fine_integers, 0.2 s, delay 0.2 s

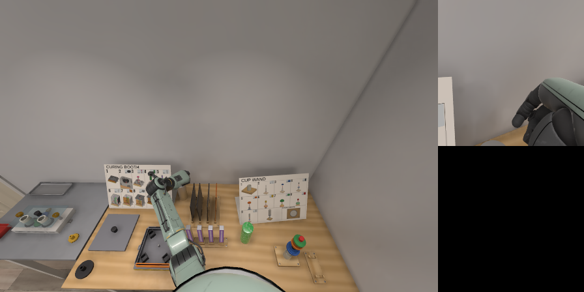R 665 343 189, 32 19 -93, 75 -64 13, 41, tips 19 15 142, 19 97 143, 8 52 90, -13 49 79. Head 9 40. Camera 114 14 979, 76 12 -64, 16 -99 0
66541,34266,18893,-27528,-13081,-5953,4057,1911,1511,14171,1946,9736,14322,805,5219,8968,-1340,4861,7924,1578,6979

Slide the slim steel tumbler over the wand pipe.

66766,34866,17086,-27449,-13152,-5983,4088,1879,1551,14133,1901,9802,14275,808,5227,8900,-1341,4860,7867,1572,6977
